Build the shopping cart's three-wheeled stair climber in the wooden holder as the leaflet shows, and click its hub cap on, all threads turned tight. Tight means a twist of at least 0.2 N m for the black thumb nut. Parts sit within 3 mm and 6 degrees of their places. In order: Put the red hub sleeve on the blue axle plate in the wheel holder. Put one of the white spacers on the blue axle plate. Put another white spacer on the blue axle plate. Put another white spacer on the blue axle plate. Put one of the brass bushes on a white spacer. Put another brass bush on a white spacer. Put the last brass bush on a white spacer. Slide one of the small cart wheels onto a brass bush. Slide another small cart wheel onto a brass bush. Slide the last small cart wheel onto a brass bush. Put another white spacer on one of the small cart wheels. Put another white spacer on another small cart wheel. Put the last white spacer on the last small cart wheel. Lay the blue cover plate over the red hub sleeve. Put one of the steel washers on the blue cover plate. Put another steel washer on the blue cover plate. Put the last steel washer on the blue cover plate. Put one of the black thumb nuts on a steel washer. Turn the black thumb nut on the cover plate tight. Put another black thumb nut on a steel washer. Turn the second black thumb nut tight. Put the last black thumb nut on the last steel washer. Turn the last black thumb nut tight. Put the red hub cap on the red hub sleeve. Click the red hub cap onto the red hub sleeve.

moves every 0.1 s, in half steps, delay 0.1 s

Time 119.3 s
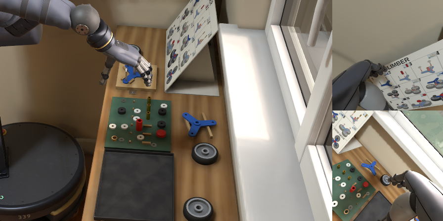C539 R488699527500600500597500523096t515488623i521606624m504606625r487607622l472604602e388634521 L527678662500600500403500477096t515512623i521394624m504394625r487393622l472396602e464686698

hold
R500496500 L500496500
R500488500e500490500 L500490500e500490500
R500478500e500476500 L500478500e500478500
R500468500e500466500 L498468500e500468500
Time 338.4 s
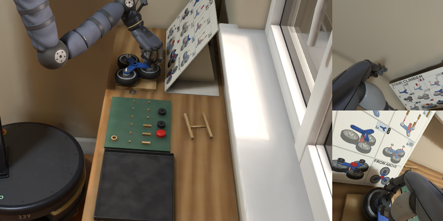C539 R507745620500600500587500451019t515529625i524562626m506563625r490542556l478542551e432712572 L527626662500600500403500477096t515512623i521394624m504394625r487393622l472396602e464634698

Rt500498500i500502500m500503500
Rt500497500i500504500m500504500
Rt500494500i500508499m500506500r500499501l500499501
Rt500494500i499509499m500506500r500497503
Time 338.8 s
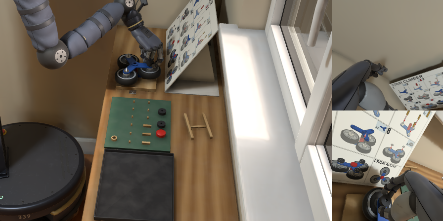C539 R507745620500600500587500451025t515526625i525566626m506567626r490542556l478542551e432712572 L527626662500600500403500477096t515512623i521394624m504394625r487393622l472396602e464634698

Rt500497500i499506500r500498506l501498505
Ri499502500l501499504
hold
R500500500500484500500r500500502l501499503
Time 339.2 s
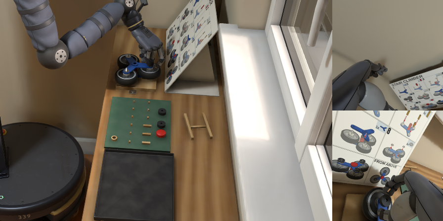C539 R507745620500600500587500451035t515521625i524573626m506572626r490540562l479540555e432712572 L527626662500600500403500477096t515512623i521394624m504394625r487393622l472396602e464634698

R500500500500446500500r500500502e505488433
R500500500500412500500r500500502l500499503
R500498498500398500500r500500502
R498498498502396500500r500500502
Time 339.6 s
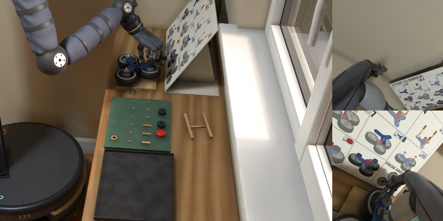C539 R507745620500600499600500494035t515521625i524572626m506572626r490540564l479539558e433710561 L527626663500600500403500477096t515512623i521394624m504394625r487393622l472396602e464634698

R498498500502396502500l500501501e542432397
R498498500502398502500
R502498498502400500500
R502500498502402500500
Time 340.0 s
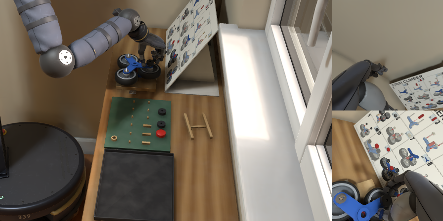C539 R507745620500600499577501564035t515521625i524572626m506572626r490540566l478539559e441697540 L527626662500600500403500477096t515512623i521394624m504394625r487393622l472396602e464634698

R502498498502406500500
R502498500502408502500
R502498500500408502500
R500498502500404502500
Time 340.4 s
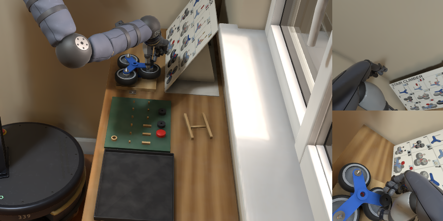C539 R507745619500600499519501598035t515521625i524572626m506572626r490540566l478539560e453684535 L527626662500600500403500477096t515512623i521394624m504394625r487393622l472396602e464634698

R500498502502400502500
R500498502502400500500
R500498502502430500500
R500498500500470500500
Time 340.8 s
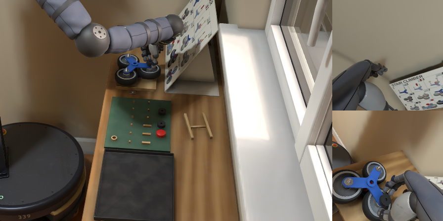C539 R507745620500600500451500587035t515521625i524572626m506572626r490540566l478539560e465682547 L528626662500600500403500477096t515512623i521394624m504394625r487393622l472396602e464634698

hold
R498500498
hold
hold
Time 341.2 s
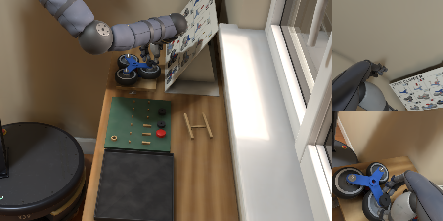C539 R507744620500600500446500584035t515521625i524572626m506572626r490540566l478539560e467682550 L527626662500600500403500477096t515512623i521394624m504394625r487393622l472396602e464634698

R500502502500454500500t500506500i500494500m500494500
R500502500500408500500
R501500504500390500500t500506500i500494500m500494500
R500500502498402500500t500506500i500494500m500494500
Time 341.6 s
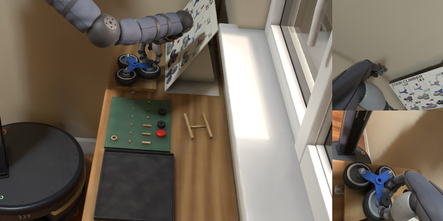C539 R507745620500600500416500554025t515526625i524567626m506567626r490540566l478539560e471681557 L527626662500600500403500477096t515512623i521394624m504394625r487393622l472396602e464634698

R500498502498474500500t500505500i500494500m500494500e515488522
R500498500498556500500t500500499m500499500
R499500496500596500500t499506498i499497499m500497498
R499500496502604500500t501512496i499495498m500495497r500500497l500500497
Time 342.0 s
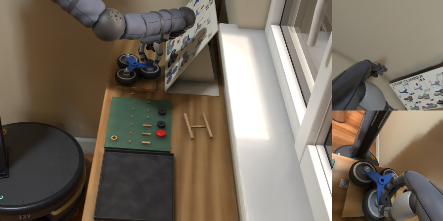C539 R507745620500600499416500554021t515527625i524563626m506564626r490540566l478539560e474679562 L527626663500600500403500477096t515512623i521394624m504394625r487393622l472396602e464634698

R502500500500604500500t502516496i499494498m500493497l501500497
R500498502500606500500t503515496i499493498r500500497
R500498502500606498500r500500497l501501498e445502423
R498498500502604498500m499493497l501500498e441508437
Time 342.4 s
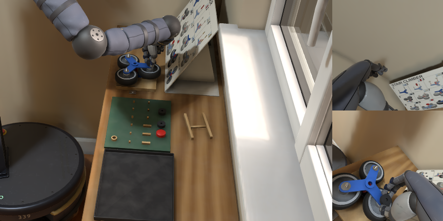C539 R507745620499600499477501597018t514530624i524563626m506563625r490540563l479539557e463683545 L528626663500600500403500477096t515512623i521394624m504394625r487393622l472396602e464634698

R498498502502602500500r500500497l500500498e425540468
R498498502502600500500t503514496r500500497l500500498e413568498
R500500502500600500500
R500500500498600500500r500501498l500501498e428566534
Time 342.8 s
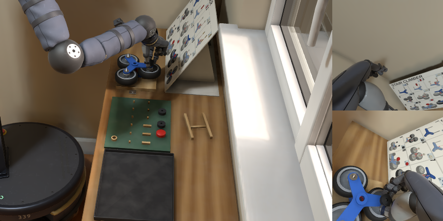C539 R507745620499600500549500587018t514530624i524563626m506563625r490540559l479540554e448690537 L528626662500600500403500477096t515512623i521394624m504394625r487393622l472396602e464634698

R500500502498602500500
R500500502500606498500
R500500500498606498500r500501499l500501499
R500498500498606500500
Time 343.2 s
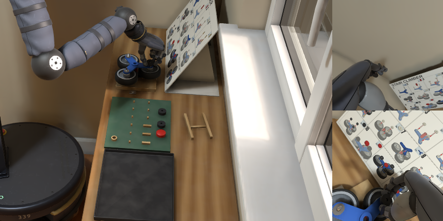C539 R507745620500600501595500530018t515530624i524563626m506563625r490541558l479541552e433704548 L527626662500600500403500477096t515512623i521394624m504394625r487393622l472396602e464634698

R500500502498606502500e478540620
R500500502498604502500i498493497r499501499l500500499e513518597
R498498502496572501500e530502554
R500498502496530501500
